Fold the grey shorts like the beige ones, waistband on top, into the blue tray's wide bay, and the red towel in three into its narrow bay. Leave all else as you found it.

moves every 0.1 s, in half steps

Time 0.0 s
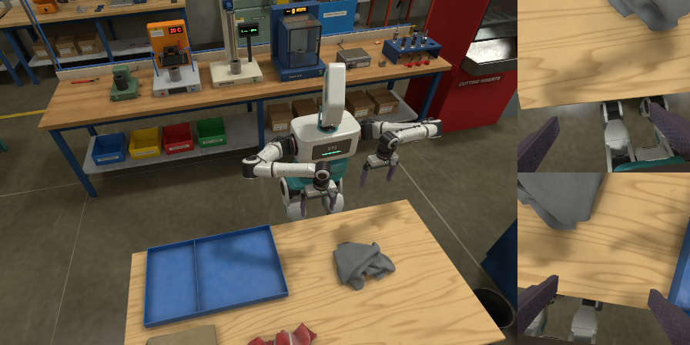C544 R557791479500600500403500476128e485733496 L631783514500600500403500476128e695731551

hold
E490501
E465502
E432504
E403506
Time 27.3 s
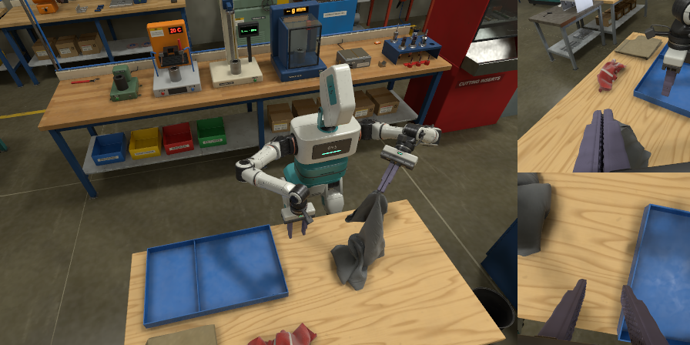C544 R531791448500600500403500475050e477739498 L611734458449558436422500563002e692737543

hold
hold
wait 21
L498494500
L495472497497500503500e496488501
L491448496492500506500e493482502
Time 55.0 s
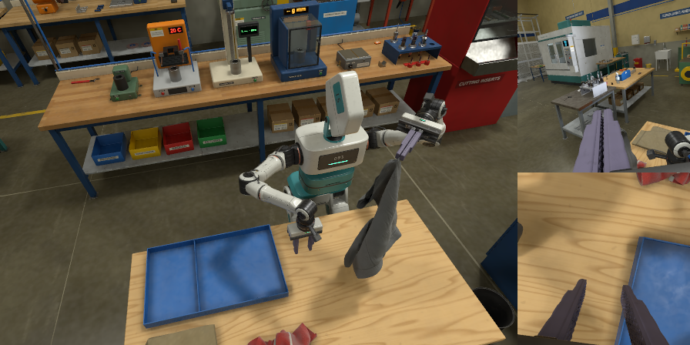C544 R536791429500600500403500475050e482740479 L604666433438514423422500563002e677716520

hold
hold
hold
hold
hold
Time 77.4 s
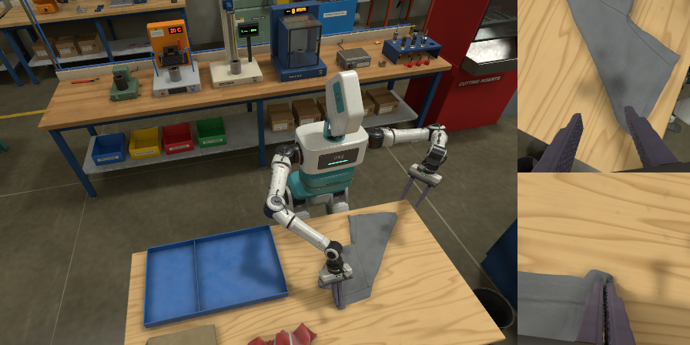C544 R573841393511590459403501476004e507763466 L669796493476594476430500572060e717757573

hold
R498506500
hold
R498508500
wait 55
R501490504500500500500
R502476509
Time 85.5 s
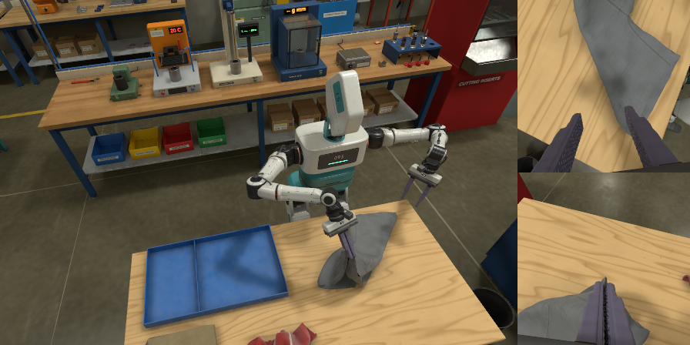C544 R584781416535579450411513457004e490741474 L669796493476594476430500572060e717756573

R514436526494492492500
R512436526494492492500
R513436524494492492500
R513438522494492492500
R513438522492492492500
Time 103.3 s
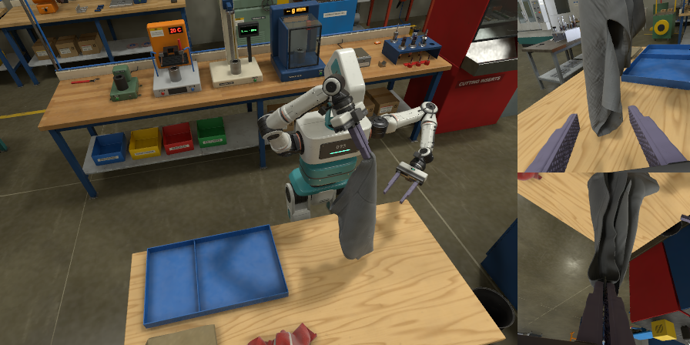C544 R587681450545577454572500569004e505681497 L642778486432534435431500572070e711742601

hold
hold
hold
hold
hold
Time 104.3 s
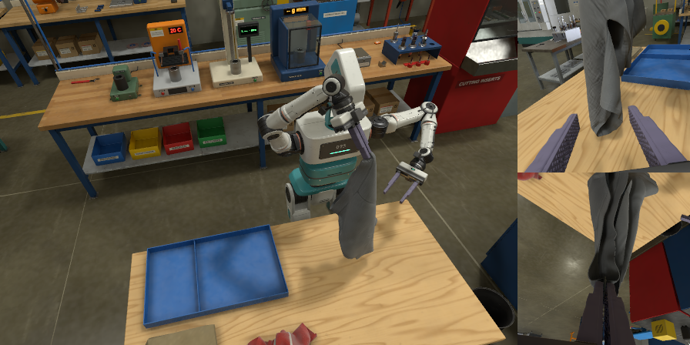C544 R587681450545577454572500569004e505681497 L642778486432534435431500572070e711742601

hold
hold
hold
hold
hold
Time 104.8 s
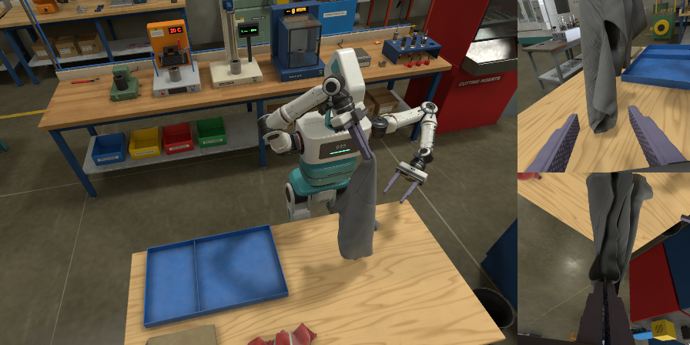C544 R587681450545577454572500569004e505681497 L642778486432534435431500572070e711742601

hold
hold
hold
hold
hold
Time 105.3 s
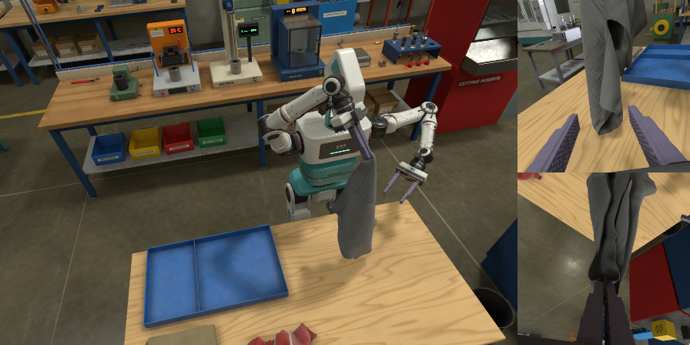C544 R587681450545577454572500569004e505681497 L642778486432534435431500572070e711742601

hold
hold
hold
hold
hold
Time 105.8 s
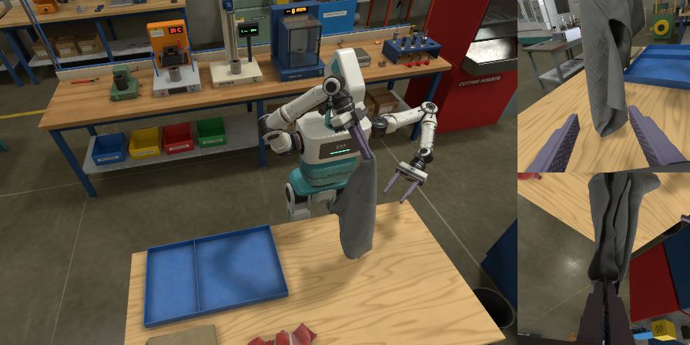C544 R587681450545577454572500569004e505681497 L642778486432534435431500572070e711742601

hold
hold
hold
hold
hold
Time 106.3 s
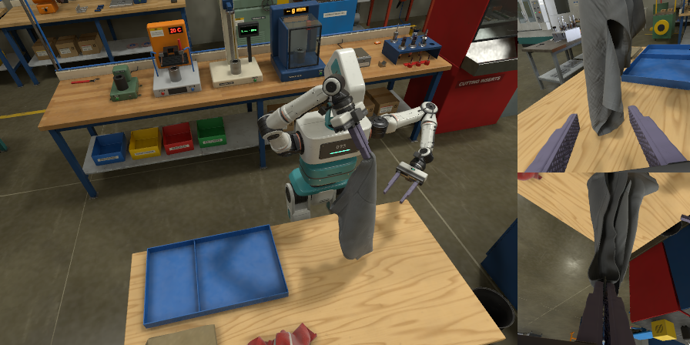C544 R587681450545577454572500569004e505681497 L642778486432534435431500572070e711742601

hold
hold
hold
hold
hold
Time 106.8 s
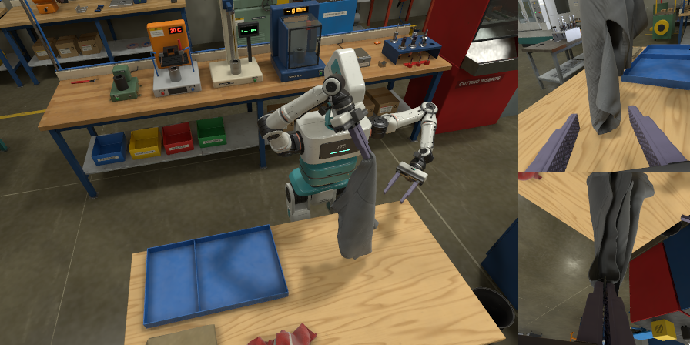C544 R587681450545577454572500569004e505681497 L642778486432534435431500572070e711742601

hold
hold
hold
hold
hold
hold
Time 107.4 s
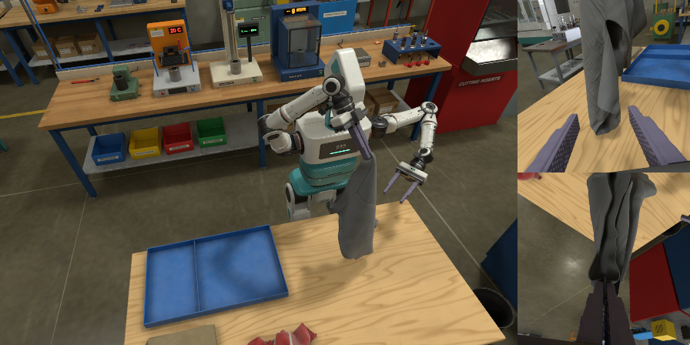C544 R587681450545577454572500569004e505681497 L642778486432534435431500572070e711742601

hold
hold
hold
R500492498504508493500
R503488495509518488500
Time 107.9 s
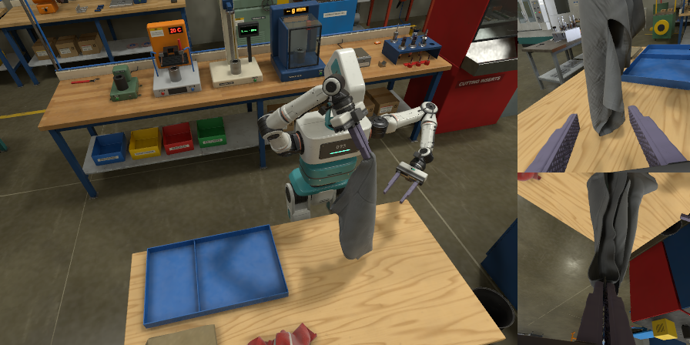C544 R587680449545576453574498568004e505681497 L642778486432534435431500572070e711742601

R505486495512522486500
R505488495514522487500
R506488493514522485500
R506490493512522486500
R505492495510522486500
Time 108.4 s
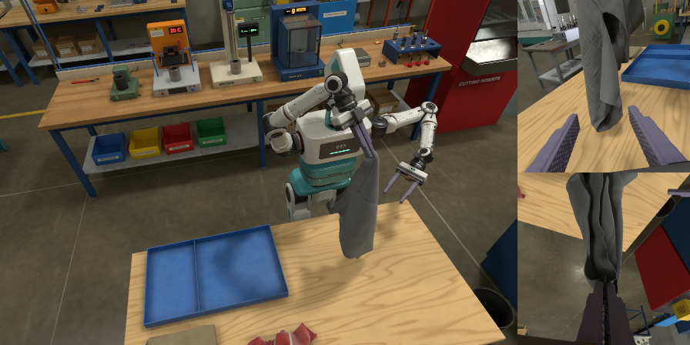C544 R589677448545577454585481550004e509679498 L642778486432534435431500572070e711742601

R505492495512520486500
R504492493512520486500
R504494493512522486500
R505494495512522486500
R505496495512522486500
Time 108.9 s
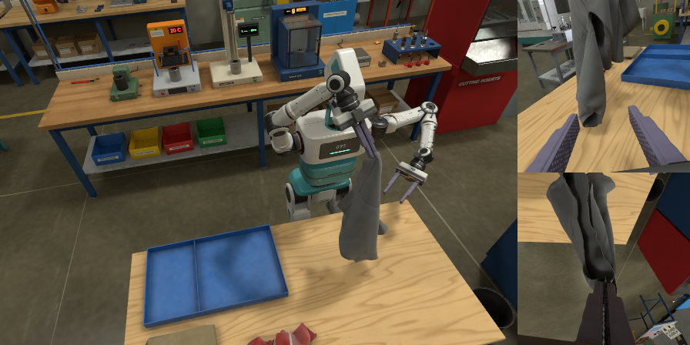C544 R590676446545576453589465529004e512678499 L642778486432534435431500572070e711742601

R505498495512520486500
R505498495512520486500
R506500493512522486500
R505500495512522486500
R505500495514520487500
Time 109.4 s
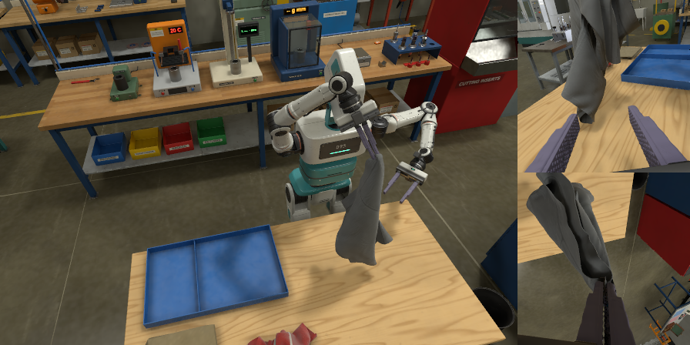C544 R591676444545576453587452505004e513678499 L642778486432534435431500572070e711742601

R505502495512520486500
R506504493512522486500
R503504495512522486500
R503506495512522486500
R503508495512522486500
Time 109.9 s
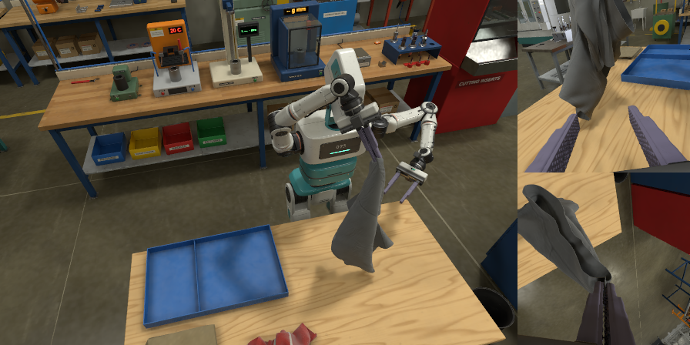C544 R593677443545576453579442482004e514678499 L642778486432534435431500572070e711742601

R505508495512520486500
R505508495514520487500
R505510495514522487500
R505510495511520488500
R503506497506512493500
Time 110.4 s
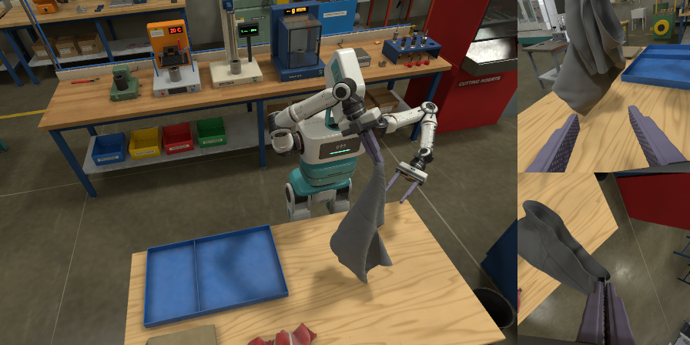C544 R594680441545576454566437460004e514678498 L642778486432534435431500572070e711742601

hold
hold
hold
hold
hold
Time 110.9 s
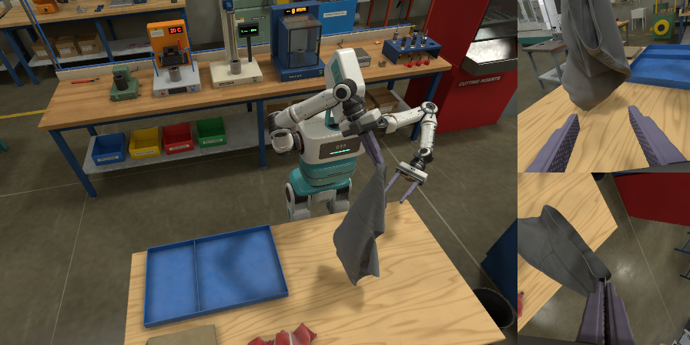C544 R594681441545576454565437458004e514678498 L642778486432534435431500572070e711742601

hold
hold
hold
hold
hold
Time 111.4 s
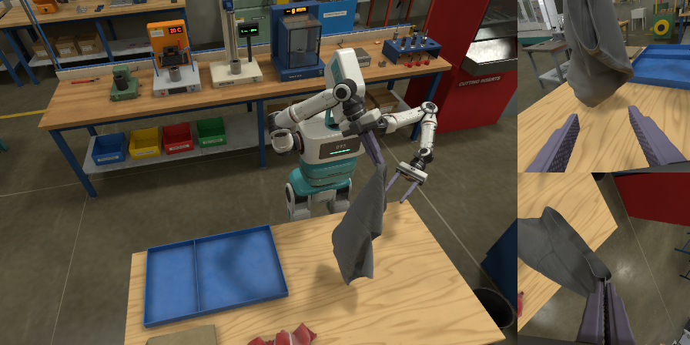C544 R594681441545576454565437458004e514678498 L642778486432534435431500572070e711742601

hold
hold
hold
hold
hold
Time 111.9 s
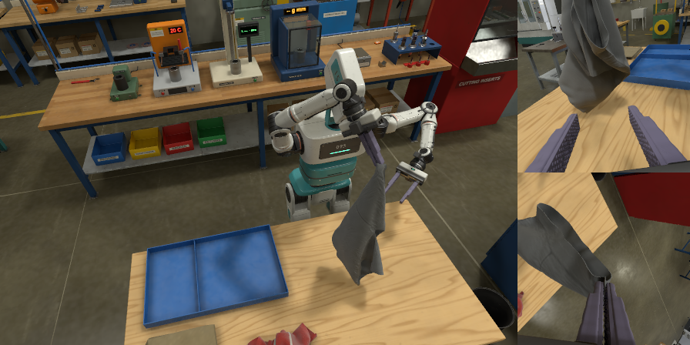C544 R594681441545576454565437458004e514678498 L642778486432534435431500572070e711742601

hold
hold
hold
hold
hold
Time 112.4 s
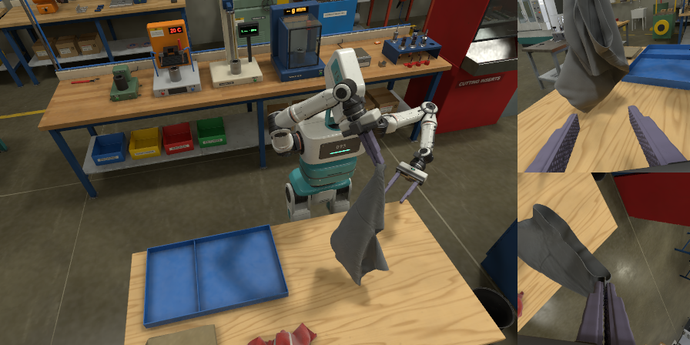C544 R594681441545576454565437458004e514678498 L642778486432534435431500572070e711742601

hold
hold
hold
hold
hold
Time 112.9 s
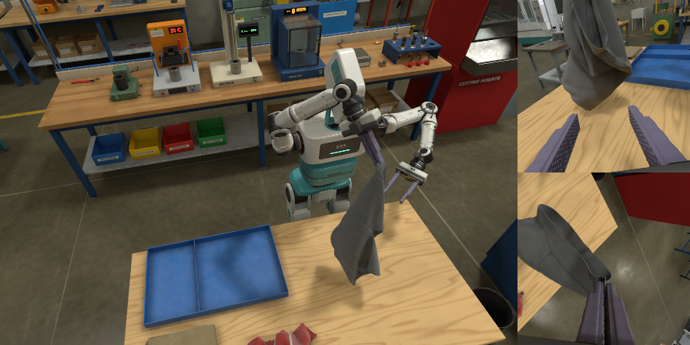C544 R594681441545576454565437458004e514678498 L642778486432534435431500572070e711742601

hold
hold
hold
hold
hold
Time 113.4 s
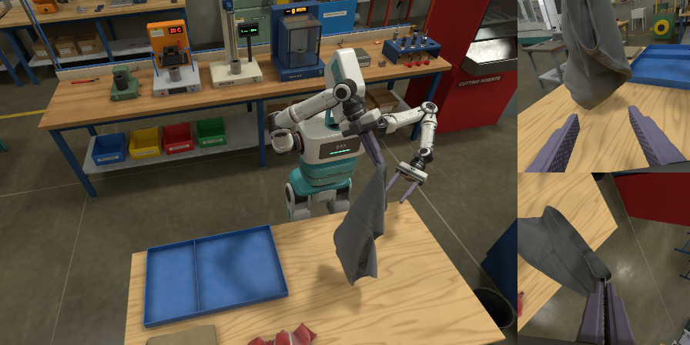C544 R594681441545576454565437458004e514678498 L642778486432534435431500572070e711742601

hold
hold
hold
hold
hold
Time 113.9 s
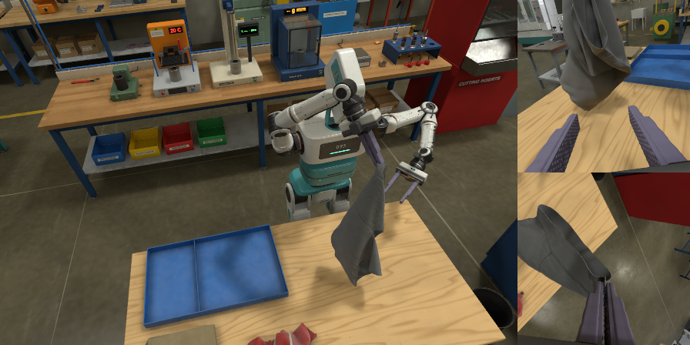C544 R594681441545576454565437458004e514678498 L642778486432534435431500572070e711742601

hold
hold
hold
hold
hold
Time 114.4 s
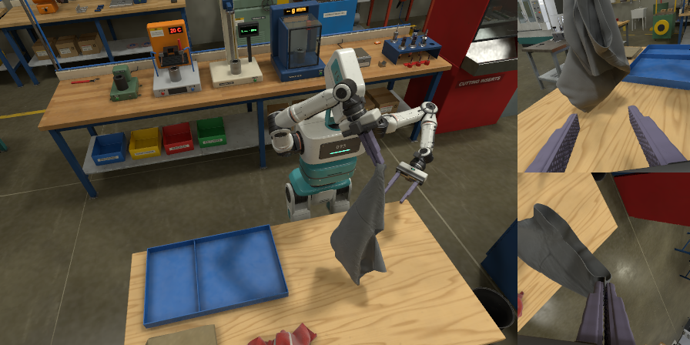C544 R594681441545576454565437458004e514678498 L642778486432534435431500572070e711742601

hold
hold
hold
hold
hold
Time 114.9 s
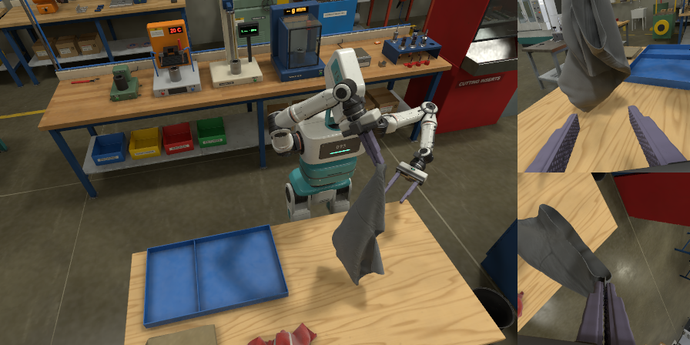C544 R594681441545576454565437458004e514678498 L642778486432534435431500572070e711742601

hold
hold
hold
hold
hold
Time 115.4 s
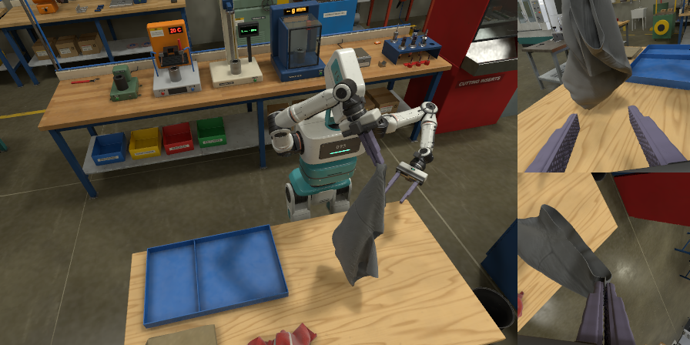C544 R594681441545576454565437458004e514678498 L642778486432534435431500572070e711742601

hold
hold
hold
hold
hold
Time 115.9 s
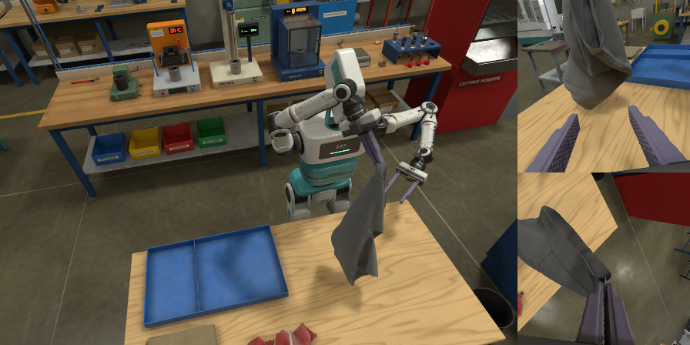C544 R594681441545576454565437458004e514678498 L642778486432534435431500572070e711742601

hold
hold
hold
hold
hold
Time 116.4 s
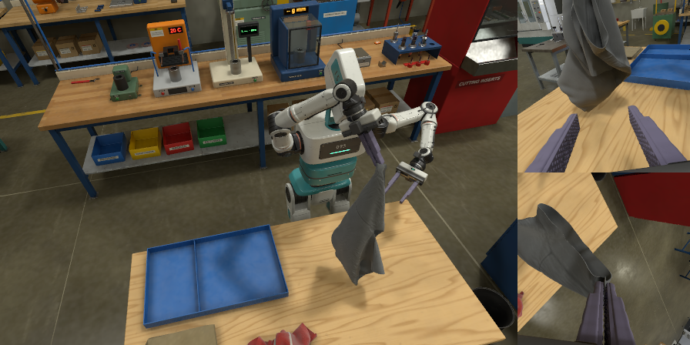C544 R594681441545576454565437458004e514678498 L642778486432534435431500572070e711742601

hold
hold
hold
hold
hold
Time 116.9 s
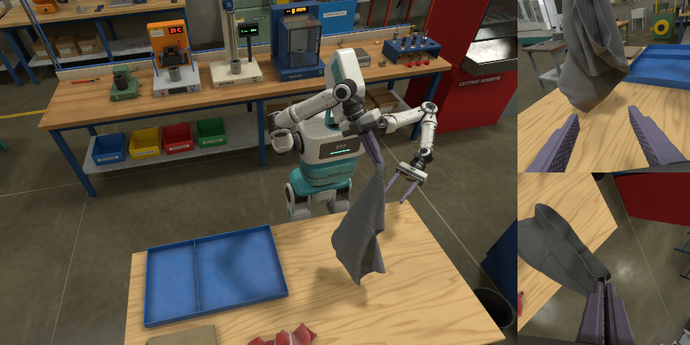C544 R594681441545576454565437458004e514678498 L642778486432534435431500572070e711742601

hold
hold
hold
hold
hold
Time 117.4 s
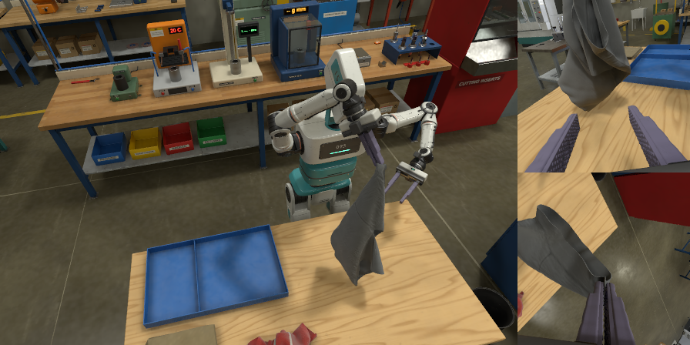C544 R594681441545576454565437458004e514678498 L642778486432534435431500572070e711742601

hold
hold
hold
hold
hold
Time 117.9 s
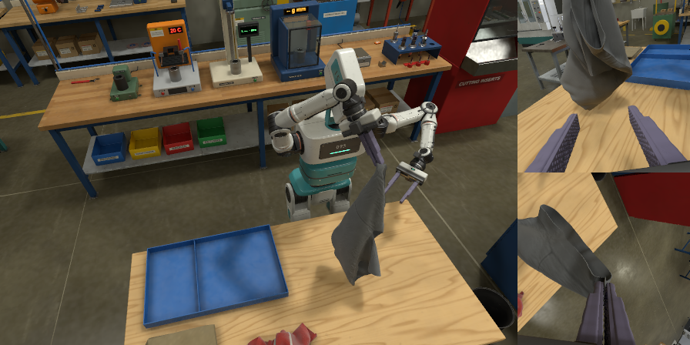C544 R594681441545576454565437458004e514678498 L642778486432534435431500572070e711742601

hold
hold
hold
hold
hold
